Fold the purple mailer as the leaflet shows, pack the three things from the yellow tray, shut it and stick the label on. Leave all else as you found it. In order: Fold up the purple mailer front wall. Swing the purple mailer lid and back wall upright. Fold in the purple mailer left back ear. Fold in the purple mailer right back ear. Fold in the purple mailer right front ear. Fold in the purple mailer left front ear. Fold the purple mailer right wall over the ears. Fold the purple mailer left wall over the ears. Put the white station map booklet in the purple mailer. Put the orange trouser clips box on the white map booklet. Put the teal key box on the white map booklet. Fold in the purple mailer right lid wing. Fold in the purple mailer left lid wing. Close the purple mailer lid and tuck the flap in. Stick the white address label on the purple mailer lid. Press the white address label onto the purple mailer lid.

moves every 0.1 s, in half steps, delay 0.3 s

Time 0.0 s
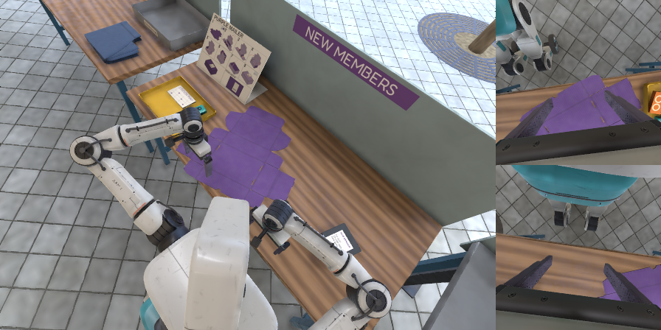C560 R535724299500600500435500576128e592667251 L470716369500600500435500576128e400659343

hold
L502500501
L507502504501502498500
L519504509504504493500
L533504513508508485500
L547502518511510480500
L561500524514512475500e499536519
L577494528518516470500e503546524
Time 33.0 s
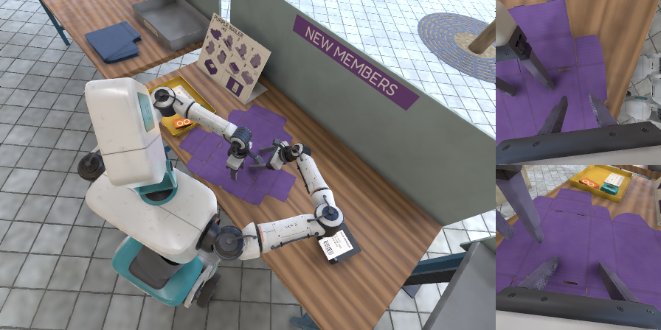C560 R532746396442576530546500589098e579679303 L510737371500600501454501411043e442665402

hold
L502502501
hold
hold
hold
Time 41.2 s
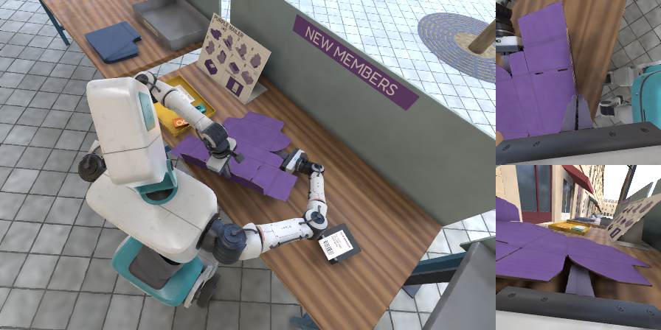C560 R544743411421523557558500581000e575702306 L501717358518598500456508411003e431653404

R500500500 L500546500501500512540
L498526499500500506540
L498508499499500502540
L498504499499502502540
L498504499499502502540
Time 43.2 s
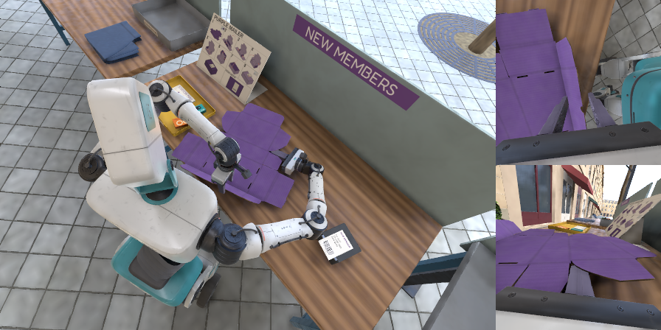C560 R544743411421523557558500581000e575703306 L498723351500600500453500412050e440654399

L503504601474500453500
L492514586473500452500
L480526568473500450500
L470534553472500448500
L462540542472500448500
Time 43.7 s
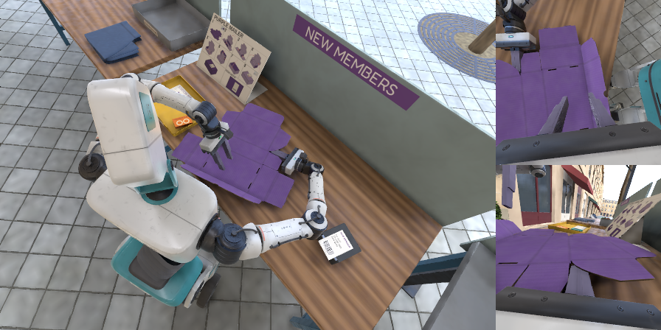C560 R544743411421523557558500581000e575703306 L498718375533593482453500412050e408667416

L457542538472500448500
L459538537475498451500
L474524526485498469500
L490510509
L500502500
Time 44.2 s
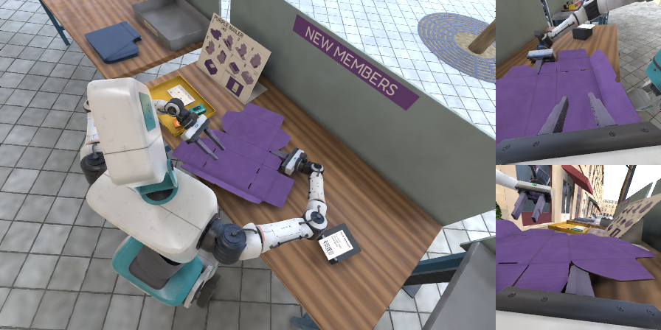C560 R544743411421523557558500581000e575703306 L490727389571558461452499412050e367696411

hold
hold
hold
L499500498
L499498496
hold
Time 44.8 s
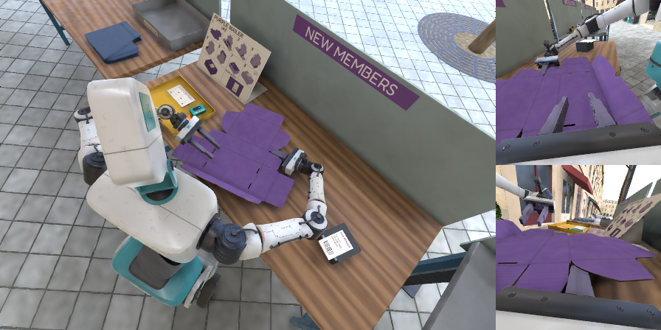C560 R544743411421523557558500581000e575703306 L486730393579545458453500412050e359702405

hold
hold
L502542506500498500500
L501578512e502524493
L500576508500498500500
L501556502
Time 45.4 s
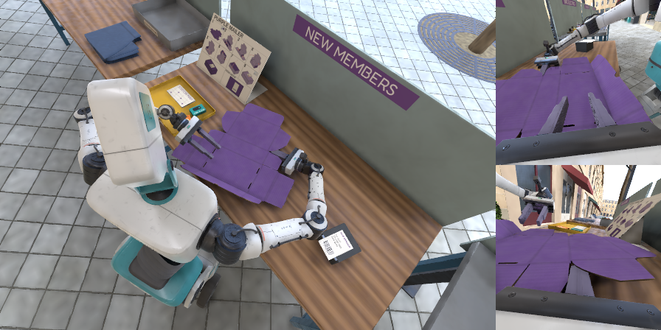C560 R544743411421523557558500581000e575703306 L486730392579545458453500412050e359701405

L499544498
R501494502 L498544499
R498476507503490503500 L496538499
R495458506504478507500
R490446495505474509500
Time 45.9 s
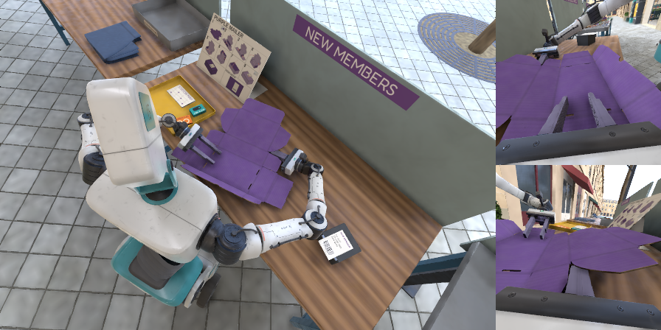C560 R544744411421523557558500581000e575703306 L487745394580544459454500411050e360707404

R485440477505472509500
R479438464504470507500
R474442455502468506500
R472448448499472504500
R470454440499476502500
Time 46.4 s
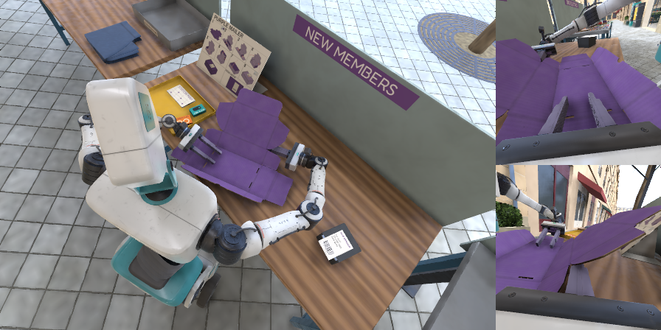C560 R541734409411517542543500590000e572702315 L487745394581541459455500411050e360708403

R466464435501484502500e527476448
R463482432 L493536498
R465506431
R470514440
R481512464
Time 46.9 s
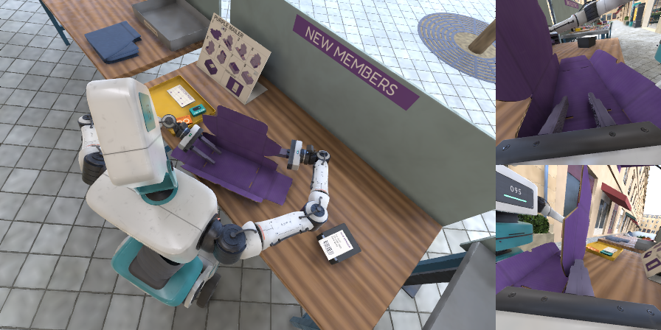C560 R534722394403514522522499598000e575696310 L487745394581541459455500411050e360709403

R496506493
R519500536
R539498576
R546512595498506499500
R548532586497514497500
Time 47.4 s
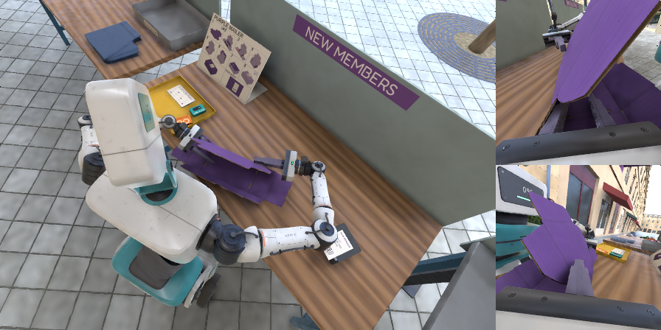C560 R527723382403514522522499598000e579696296 L487745394581541459455500411050e360709403

R560554535494520487500e495500510
R572572481491526476500e526486440
R580578454489528470500e535478404
R572572446489526470500
R530546433492516481500
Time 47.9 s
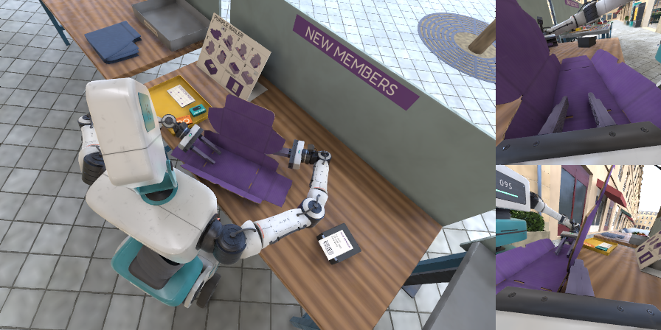C560 R540728399406518528529501596000e573698314 L487745394581541459455500411050e360709403

R486516423
R469496442
R468484476
R459470518
R447460547
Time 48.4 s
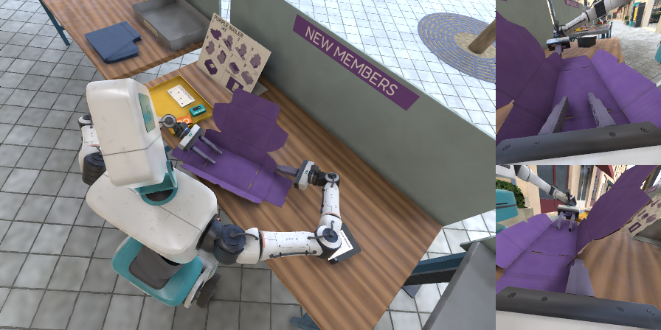C560 R551741382418537543546499589000e580693287 L487745394581542459455500411050e360709403

R435474554
R430498547
R437522548e496508543
R453534545
R498512509
